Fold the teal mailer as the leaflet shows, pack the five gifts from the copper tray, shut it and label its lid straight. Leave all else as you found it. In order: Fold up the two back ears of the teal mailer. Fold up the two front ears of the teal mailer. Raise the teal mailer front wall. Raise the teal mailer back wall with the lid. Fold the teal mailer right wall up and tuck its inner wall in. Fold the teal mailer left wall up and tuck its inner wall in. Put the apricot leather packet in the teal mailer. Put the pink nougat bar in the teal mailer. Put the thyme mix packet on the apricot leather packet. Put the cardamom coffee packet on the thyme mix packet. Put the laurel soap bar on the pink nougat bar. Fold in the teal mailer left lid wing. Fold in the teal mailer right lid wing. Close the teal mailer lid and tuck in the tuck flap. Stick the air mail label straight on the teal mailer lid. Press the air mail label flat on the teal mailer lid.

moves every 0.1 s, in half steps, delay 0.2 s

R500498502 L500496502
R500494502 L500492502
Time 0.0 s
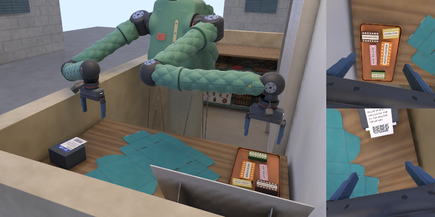C523 R421629541500600500415500553110e365602650 L597622473500600500415500553110e492574541

R500482504e504486494 L500482502e500490502
R502468504e504470494 L500468504e500474502
R502456502e505460492 L502456504e500462502
R502446504e505456492 L502446504e500456500
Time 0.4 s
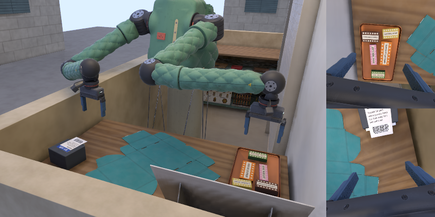C523 R421625541500600500415500553110e365599650 L597619473500600500415500553110e492571541

R500444504e503454492 L502444502e500456500
R500452502e503458492 L500452502e500460500
R500456500e505460492 L500456502e500464502
R500456500e505460492 L500456502e500462502
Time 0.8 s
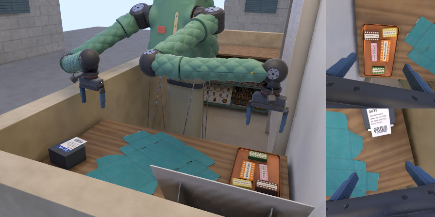C523 R421614541500600500415500553110e365589650 L597608473500600500415500553110e492561540

R500456502e504460494 L500456502e500462502
R500458504e504462494 L500458504e500464502
R500458504e504462494 L502458504e500466502
R500456502e505460492 L502456502e500464502
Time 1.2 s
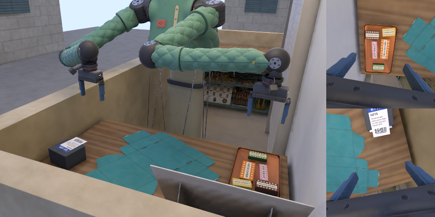C523 R421606541500600500415500553110e365580650 L597599473500600500415500553110e492552540

R502460502e506460494 L500460502e500464502
R502470502e506464496 L500470502e500468504
R500482502 L500482504
R500494504
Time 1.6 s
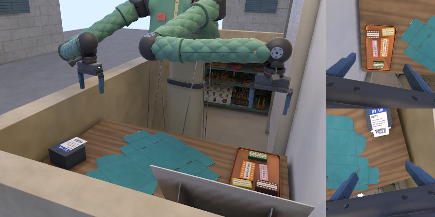C523 R421598541500600500415500553110e365571650 L597591473500600500415500553110e492544541

hold
hold
L502496502
hold
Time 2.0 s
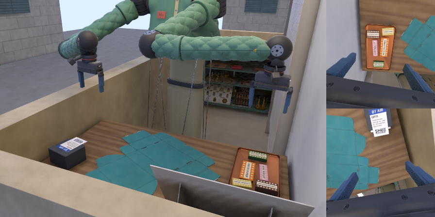C523 R421597541500600500415500553110e365571650 L597591473500600500415500553110e492543541

L500496502
B499500500
L496496500 B498501500
L496496498 B497501500
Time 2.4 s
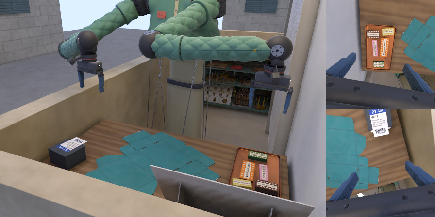C523 R421597541500600500415500553110e365571651 L597591473500600500415500553110e492543541

L494496496 B496502500
L492496497 B495502500
R502496502 L492498495 B494502500
L489498493 B493503501
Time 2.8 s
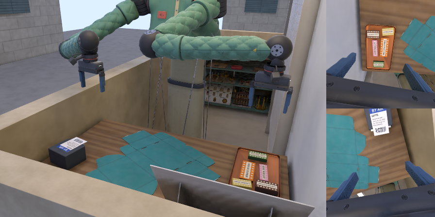C523 R422597542500600500415500553110e366571652 L597591473500600500415500553110e493543542

L485496491 B492503500
L485496489 B491503500
L483496491 B490504501
L483498489 B489504501
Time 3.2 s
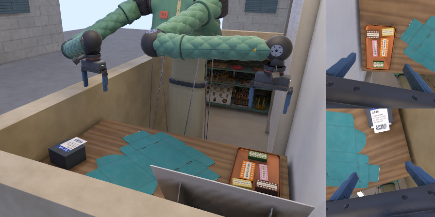C523 R425597544500600500415500553110e369571654 L597591473500600500415500553110e494542545

L483498487 B489504500
L481496487 B488504500
L479496486 B488504500
L477498484 B487505501
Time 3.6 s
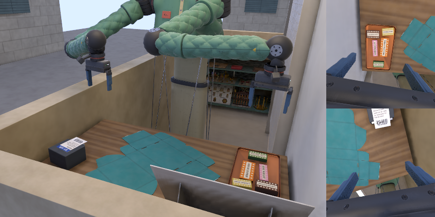C523 R430597547500600500415500552110e373571657 L597591473500600500415500553110e497541549

L477496484 B487505501
L477498484 B486505500
L473498482 B485506500
L475496484 B485506501
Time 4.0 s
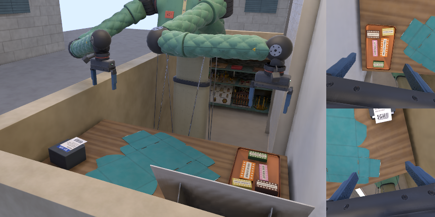C523 R435597551500600500415500552110e378571660 L597591473500600500415500552110e501540554

L475496482 B485506501
L472496480500502500500 B484506500
L475496482 B484506500
L473498482 B484506501
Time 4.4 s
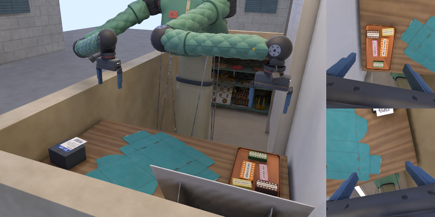C523 R441597555500600500415500552110e384571665 L597591473500600500415500553110e505539559

L473498482 B484506501
L473496482 B484506500
L473496480 B484506500
L475496482 B484505501
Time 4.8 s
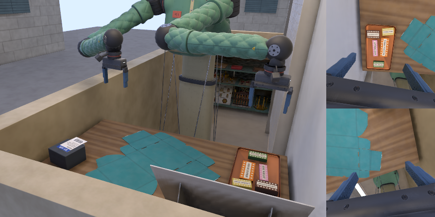C523 R447597560500600500415500552110e390571669 L597591473500600500415500553110e510538565

L475498482 B484505501
L473498482 B485506500
L473496482 B485506500
L475498482 B485506501
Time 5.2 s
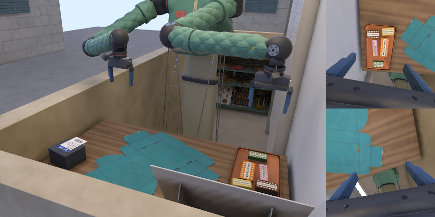C523 R453597564500600500415500552110e396571673 L597591473500600500415500553110e515537569

L477496484 B485505501
L479496483 B486505500
L477496485 B487505500
L479496485 B487505500
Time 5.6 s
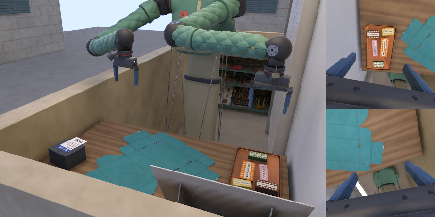C523 R459597568500600500414500552110e401571677 L597591473500600500415500553110e520536574

L479496485 B488505501
L481498485 B488504501
L483498487 B489504500
L483496491 B490504500
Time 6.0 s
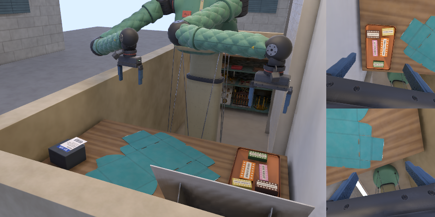C523 R463597571500600500414500552110e406571680 L597591473500600500415500552110e525535577

L485496491 B491503500
L487498491 B492503500
L488498493 B493503500
L491496493 B494502501
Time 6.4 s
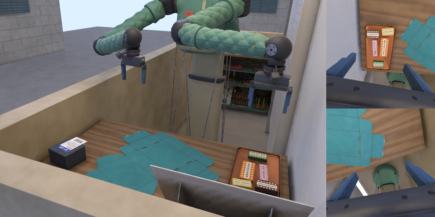C523 R467597574500600500414500552110e409571683 L596591473500600500415500552110e528534580

L494498494e512510493 B494502501
L494496496e512512493 B495502500
L496498498 B496501500
L496496498 B497501500
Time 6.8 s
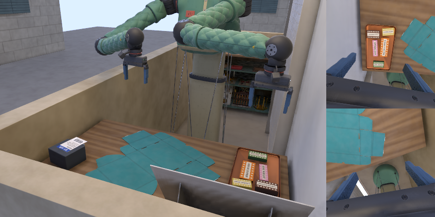C523 R469597576500600500414500552110e412571685 L597591473500600500415500552110e531535581

hold
hold
hold
hold
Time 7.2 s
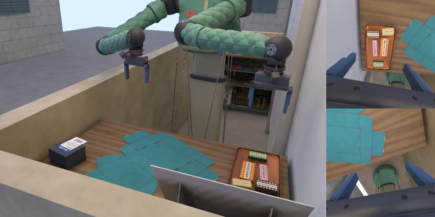C523 R470597576500600500414500552110e412571685 L597590473500600500415500552110e531535582

hold
hold
R482482495496500502460e482462493
R457468485492500505460e470442496
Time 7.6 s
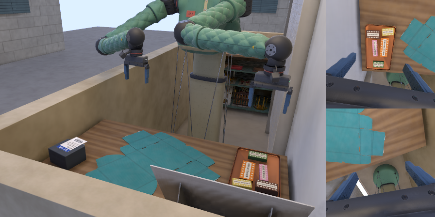C523 R469597576500600500414500552110e412571685 L597591473500600500415500552110e531535582

R432450474488500507460e472448500
R422444471486500507460e478460501
R414438467485500509460
R412436468485500509460
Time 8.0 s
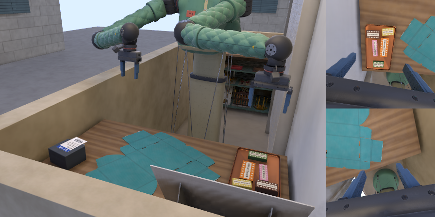C523 R456589571496600492414500552066e405559687 L597591473500600500415500552110e531535582

R416438467487500509460
R414436465485500509474
R416440467485500509500
R416438467485500511500
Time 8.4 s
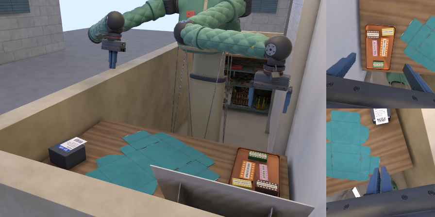C523 R436576563489598482414501551000e400551689 L596590473500600500415500552110e531535582

R414436465485500511500e492464493
R416438467487500509500e493464490
R420442471487500509500
R434450474487500509500
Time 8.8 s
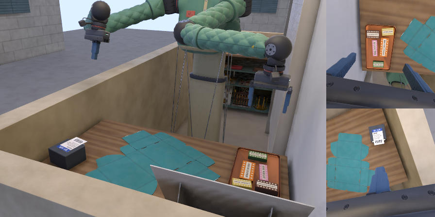C523 R417563555483594471414500551000e397543691 L596590473500600500415500552110e531534582

R446458477488500507500
R461466484492500504500
R484480493
R498492498498500502500
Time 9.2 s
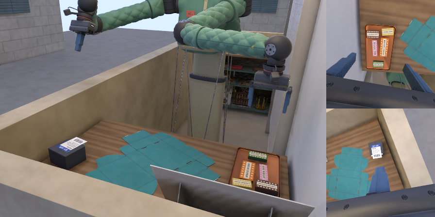C523 R404554551479591464414500551000e396539691 L596590473500600500415500552110e531535582

R504496500
hold
hold
hold
R506496502
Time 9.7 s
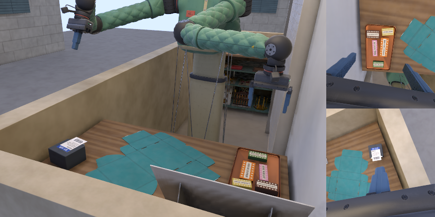C523 R403553550478591464414500551000e396539691 L596590473500600500415500552110e531535582

R508494501
R508494501
hold
hold
hold
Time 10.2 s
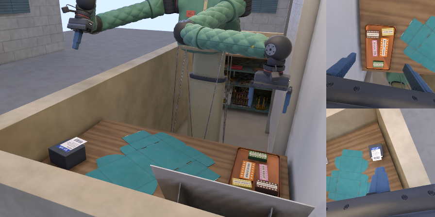C523 R404553550478591464414500551000e396539691 L596590473500600500415500552110e531535582

Re515520479
Re526548472
Re538568464
Re544572461
Re549572459
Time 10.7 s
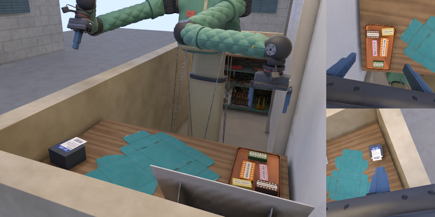C523 R404553550479591463414500551000e399547689 L596590473500600500415500552110e531535582

Re551566459
Re553564457
Re555558454
Re561556452
